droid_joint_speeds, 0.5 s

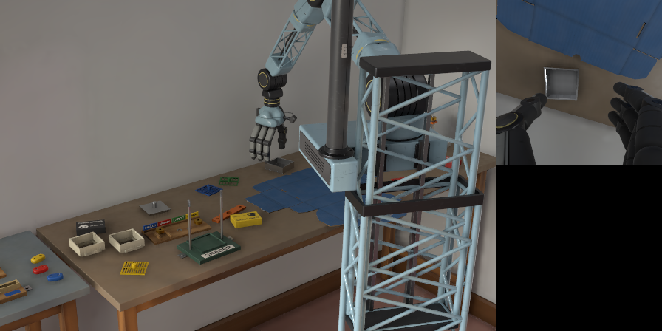R joints -5 60 10 86 -16 35 -109, 796 156 90, 1 0 -100, -67 74 0, 118, tips 0 -72 176, 30 69 178, 0 69 178, -30 69 178. Torso joints 629. Base. Camera -1707 789 1078, 90 -20 -38, -21 -98 0

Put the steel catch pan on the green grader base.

[0.08, 0.01, 0.01, -0.03, -0.01, 0.02, -0.06, 0.22, 0.000, 0.000, 0.000, 0.000, 0.000, 0.000, 0.000, 0.000, 0.000, 0.000, 0.000, 0.000, 0.000, 0.000, 0.000, 0.000]
